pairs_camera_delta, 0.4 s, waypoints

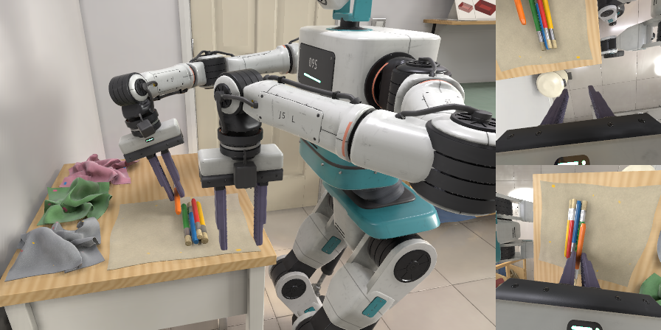R -170 65 852, 28 85 45, -94 34 -7, 13. L -12 129 634, 0 91 41, 98 -9 20, 51. Base. Camera 1270, 0 -91 -41

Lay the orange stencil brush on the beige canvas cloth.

R: position x=+27 y=+17 z=-37 rotation rx=-0.2 ry=+0.0 rz=-0.2 grip=-4 | L: position x=-1 y=+0 z=+1 rotation rx=-0.1 ry=-0.5 rz=-0.3 grip=-1 | base forward=+0 left=+0 turn_left=+0.0
